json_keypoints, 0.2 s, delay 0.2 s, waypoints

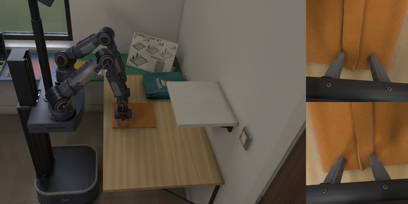R 430 -98 825, 3 6 -100, 100 -1 3, 50. L 435 112 824, 4 -6 -100, -100 0 -4, 49. Base. Camera 337 -1443 2172, 16 75 -64, 99 -13 9
{"right": {"points": [426.4, -104.4, 944.5, 395.4, -97.6, 823.6, 465.3, -98.0, 825.9]}, "left": {"points": [430.8, 118.5, 944.1, 401.1, 112.0, 823.0, 469.8, 111.7, 825.7]}, "base": [0.0, 0.0, 0.000]}

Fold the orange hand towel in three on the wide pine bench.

{"right": {"points": [435.7, -104.3, 945.1, 414.2, -97.3, 824.6, 464.1, -97.6, 826.0]}, "left": {"points": [441.0, 117.9, 944.7, 417.2, 111.7, 824.0, 472.6, 111.5, 825.8]}, "base": [-0.4, 0.0, 0.000]}
